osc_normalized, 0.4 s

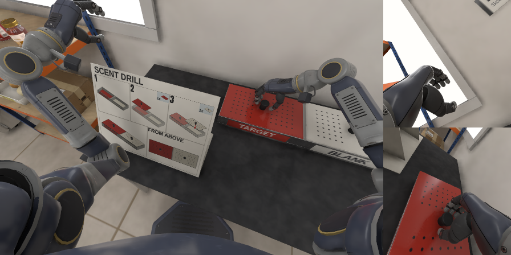R 548 -252 86, 1 2 -100, 58 82 2, 42, tips 15 17 124, 21 74 126, 4 74 126, -13 74 122, -28 77 110. L 578 318 346, 82 -21 -54, -52 14 -84, 46, tips 15 -16 124, 21 -77 126, 4 -77 125, -13 -78 122, -27 -80 109. Base. Head 5 57. Camera 103 6 573, 53 5 -84, 9 -100 0

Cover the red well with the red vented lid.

[-0.084, 0.036, 0.369, 0.000, 0.001, 0.054, 0.16, 0.000, 0.011, 0.000, 0.000, 0.000, 0.000, 0.000, 0.000, 0.000, 0.000, 0.000, 0.000, 0.000, 0.000, 0.000, 0.000, 0.000, 0.000, 0.000, 0.000, 0.000, 0.04, 0.000, 0.000, 0.000, 0.000, 0.000, 0.000, 0.000, 0.000, 0.000, 0.000, 0.000, 0.000, 0.000, 0.000, 0.000, 0.000, 0.000, 0.000, 0.000, 0.000]
